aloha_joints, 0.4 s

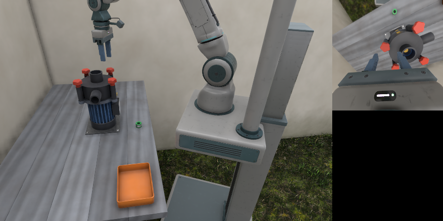R joints 6 24 2 94 -1 63 169, 573 -38 1089, -1 1 -100, -12 99 1, 55. Torso joints 560. Base. Camera 30 814 1401, 24 -82 -52, -96 -29 2
[0.108, 0.418, 0.042, 1.639, -0.014, 1.092, 2.955, 0.50, 0.560, 0.000, 0.000, 0.000]

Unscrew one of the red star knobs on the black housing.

[0.116, 0.462, 0.026, 1.739, -0.009, 0.949, 2.935, 0.50, 0.560, 0.000, 0.000, 0.000]
